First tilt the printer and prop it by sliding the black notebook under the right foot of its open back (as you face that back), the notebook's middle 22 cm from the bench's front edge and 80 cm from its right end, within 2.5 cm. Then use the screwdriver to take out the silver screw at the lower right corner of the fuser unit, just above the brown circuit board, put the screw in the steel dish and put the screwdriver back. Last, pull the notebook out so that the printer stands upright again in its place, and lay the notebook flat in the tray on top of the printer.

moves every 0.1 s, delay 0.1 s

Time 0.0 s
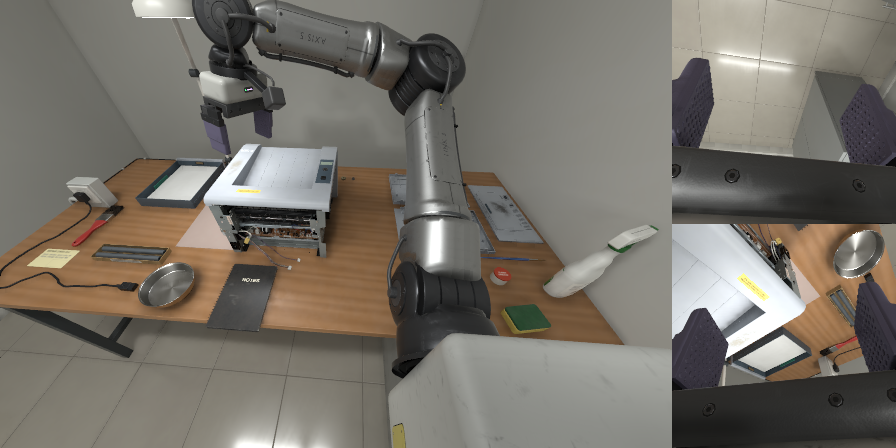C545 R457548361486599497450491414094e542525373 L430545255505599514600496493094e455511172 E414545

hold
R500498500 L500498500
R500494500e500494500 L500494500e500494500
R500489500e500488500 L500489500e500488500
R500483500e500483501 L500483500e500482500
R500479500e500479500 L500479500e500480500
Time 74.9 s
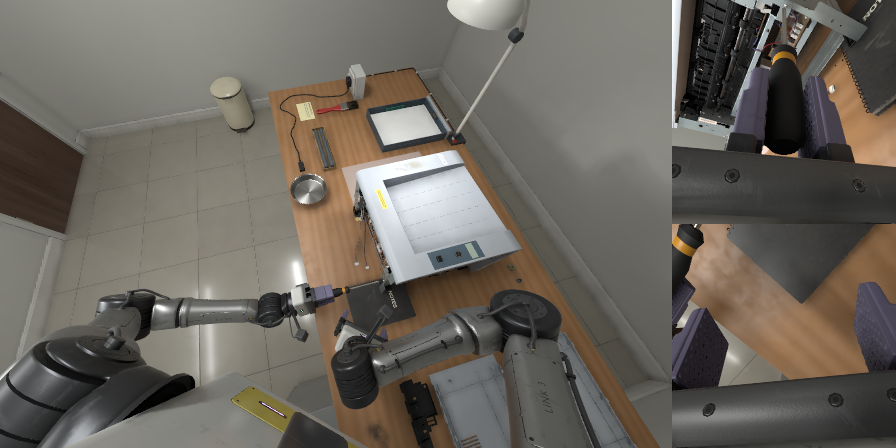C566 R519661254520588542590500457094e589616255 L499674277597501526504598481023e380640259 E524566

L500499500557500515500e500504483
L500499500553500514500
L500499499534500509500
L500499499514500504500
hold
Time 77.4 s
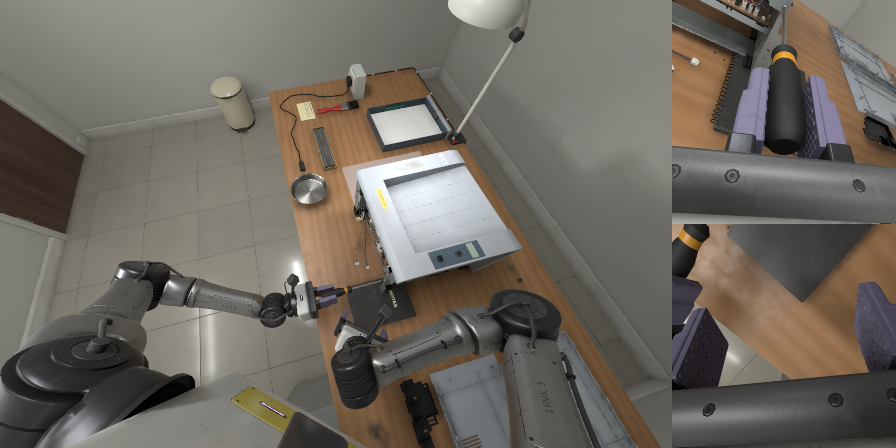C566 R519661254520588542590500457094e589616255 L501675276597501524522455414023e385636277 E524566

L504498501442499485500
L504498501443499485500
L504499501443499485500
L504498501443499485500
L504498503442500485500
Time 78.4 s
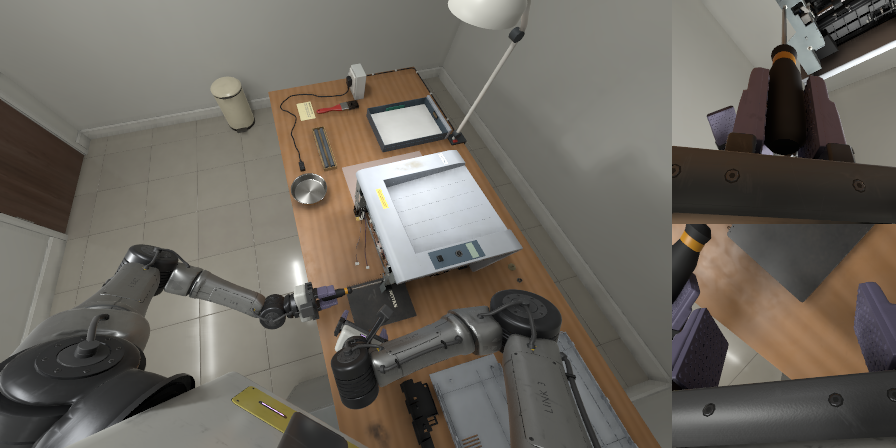C566 R519661254520588542590500457094e589616255 L501674276597500525479444580023e389633285 E524566

L504498504442500486500e505496511
L504500503442500485500e505497509
L503500502446499486500
L499500502465500491500
L496499500489500498500
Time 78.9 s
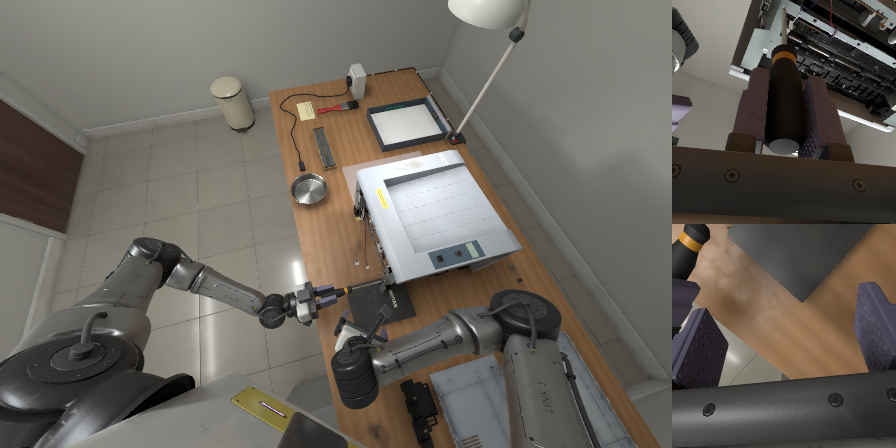C566 R519661254520588542590500457094e589616255 L501673276597500526476539589023e390632289 E524566

L495500499519500505500
L497500497542500511500
L499501498554500514500
L501501498557500515500
L500501499557500515500
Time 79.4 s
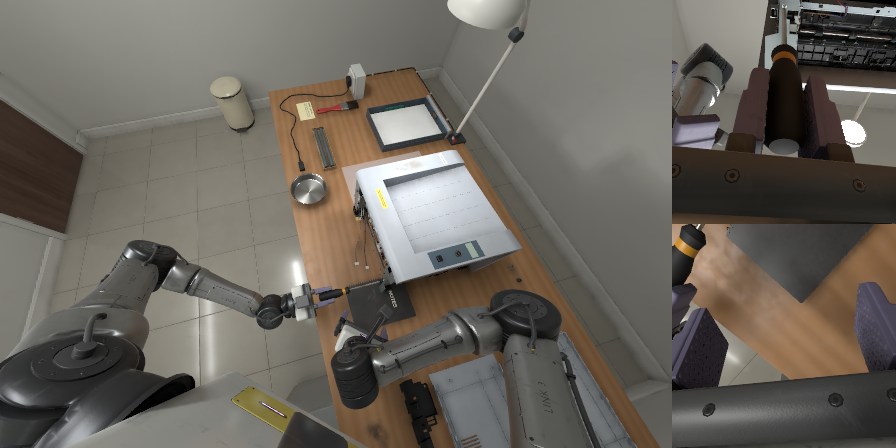C566 R519661254520588542590500457094e589616255 L499674276597500526475484595023e388632287 E524566

L500501499557500515500e498502495
L500501499557500515500
L501501500557500515500
L500501500556500515500
L500501500556500515500
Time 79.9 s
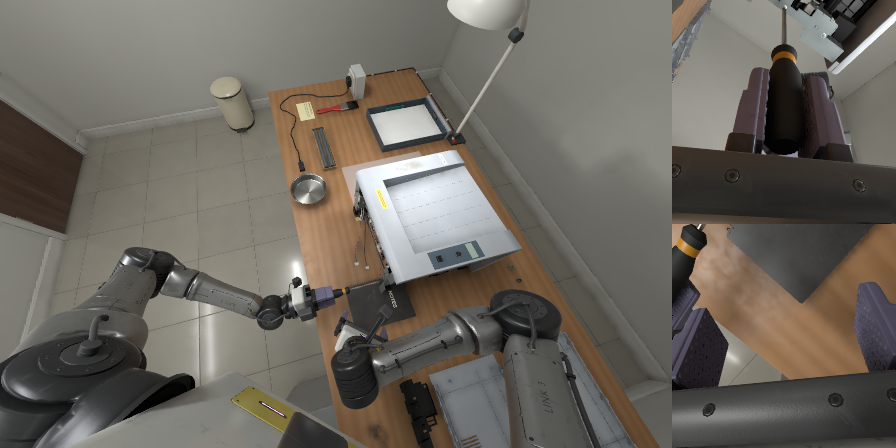C566 R519661254520588542590500457094e589616255 L499674276597500526491407535023e387633284 E524566

L499502500557500515500
L500501501557500515500
L500501501557500515500
L500501501557500515500e497502493
L499501501556500515500
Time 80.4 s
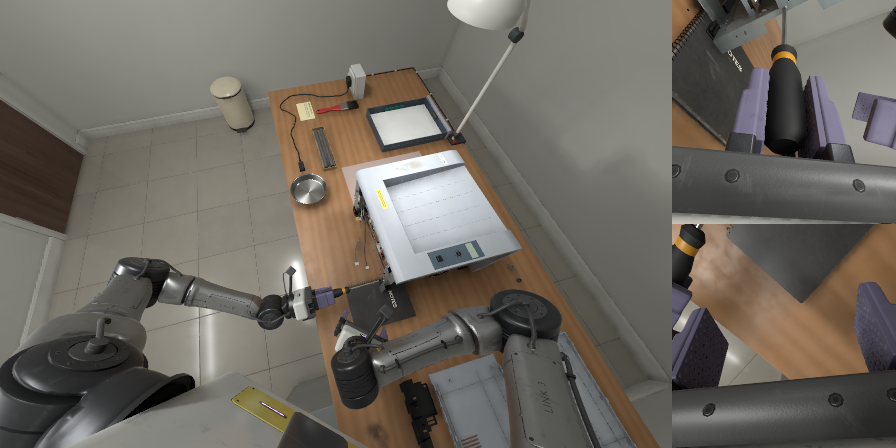C566 R519661254520588542590500457094e589616255 L499675276597500526516421440023e385635278 E524566

L500500501556500515500
L500500501557500515500
L499499502557501515500
L499499501557500515500
L499499502557500515500
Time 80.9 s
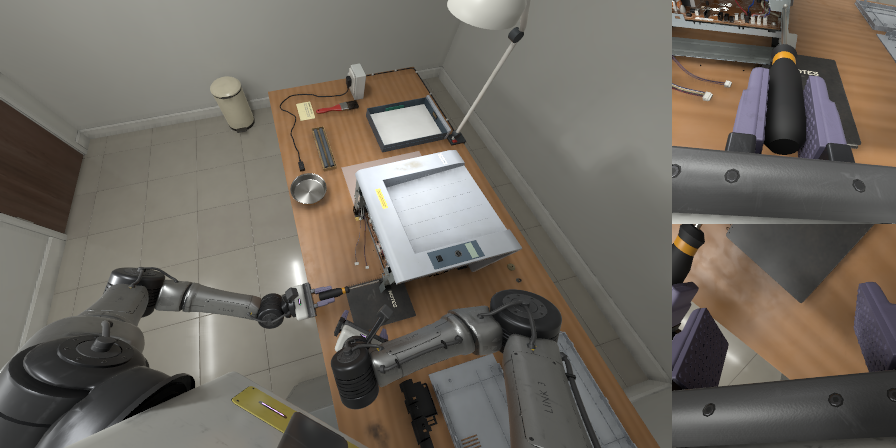C566 R519661254520588542590500457094e589616255 L499675277597500525525513404023e383637273 E524566

L500499500556500515500
L500498501557500515500
L500498500557500515500
L500498500557500515500
L500498499556500515500
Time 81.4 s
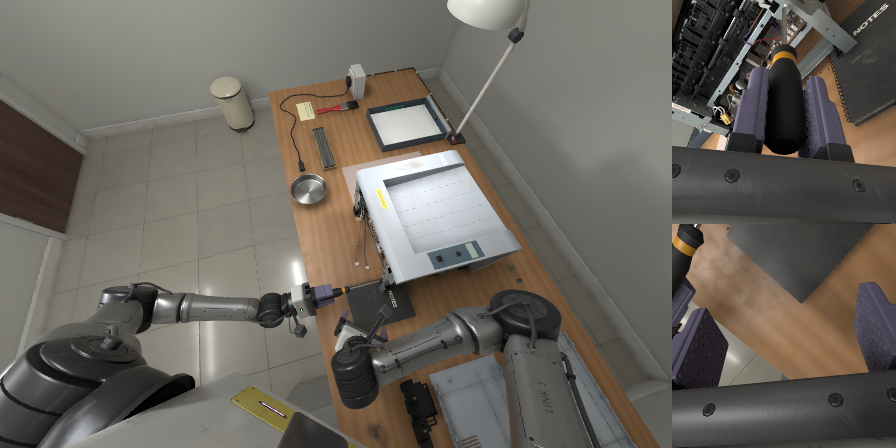C566 R519661254520588542590500457094e589616255 L499674277597500526510592462023e381639264 E524566

L500498500556500515500
L500498501556501515500
L500499501553501514500
L500500499535500509500
hold
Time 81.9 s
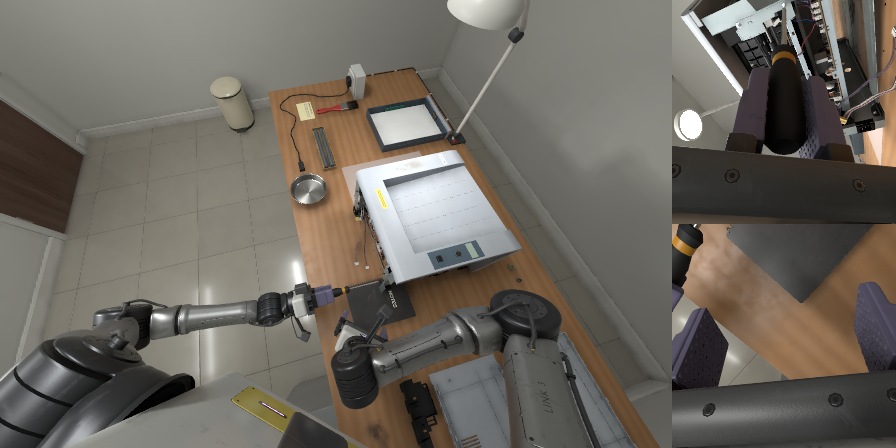C566 R519661254520588542590500457094e589616255 L499674277597501525486583554023e380641253 E524566

hold
L500499501
L500499501500500500500
hold
L501500500
L503500500
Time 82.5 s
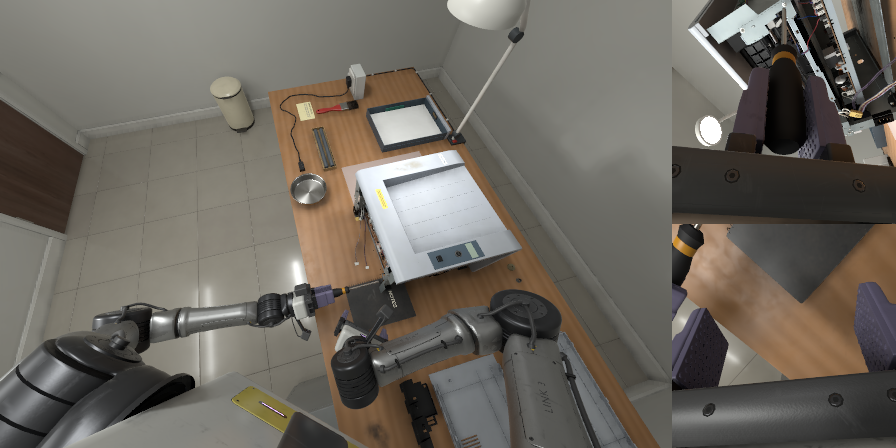C566 R519661254520588542590500457094e589616255 L499674277597501526484580558023e380642251 E524566

L505500501
L506500501
L505499502488500497500
L504500502467500491500
L504501502450500486500
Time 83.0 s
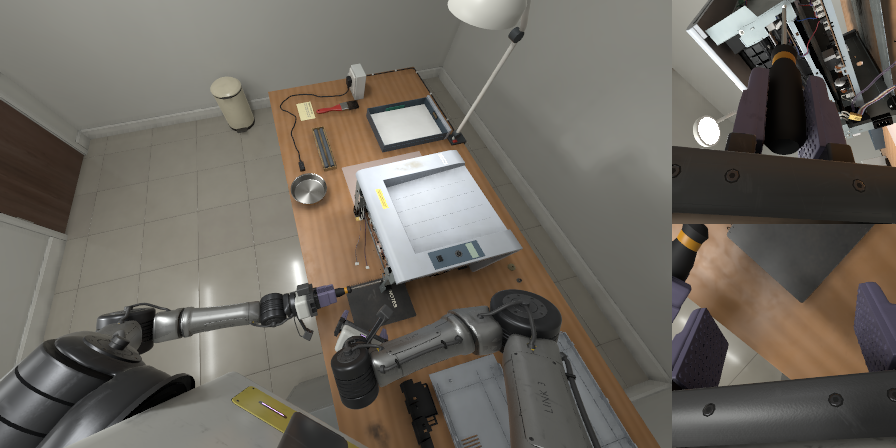C566 R519661254520588542590500457094e589616255 L501674277597501526485583554023e382643252 E524566

L504500502444500485500
L504500502443500485500
L504501502442500484500
L504501502442500484500
L504501501443500484500
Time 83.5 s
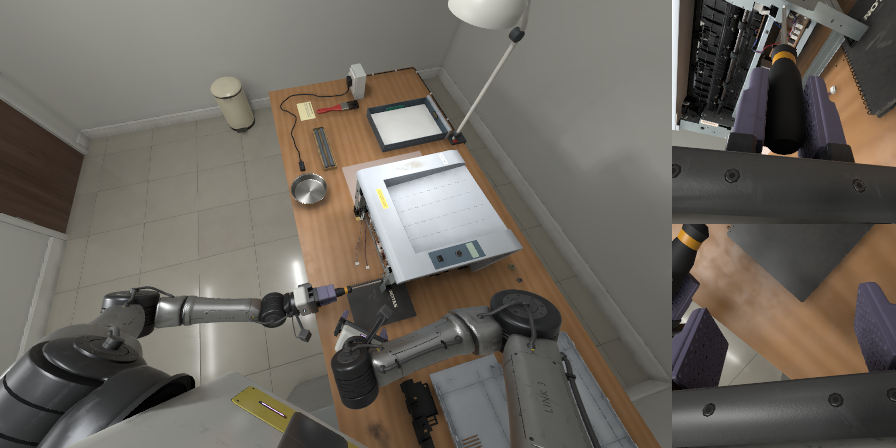C566 R519661254520588542590500457094e589616255 L501674277597501526509593464023e382640263 E524566

L504501501443500484500
L504501501443500484500
L504499501443500485500
L504499501442500485500
L504499500442499485500
